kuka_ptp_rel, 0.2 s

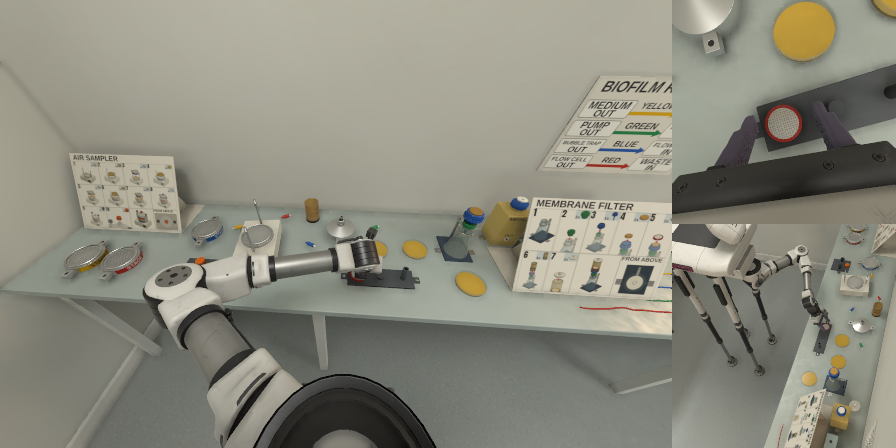R joints -62 84 102 131 131 74 -72, 702 -35 53, 50 -3 -86, -7 -100 0, 68. Torso joints 630. Base. Camera 253 7 648, 74 6 -67, 8 -100 0

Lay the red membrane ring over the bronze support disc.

PTP_REL {A1 -0.62, A2 -0.24, A3 0.94, A4 0.26, A5 1.10, A6 -0.03, A7 -0.26}
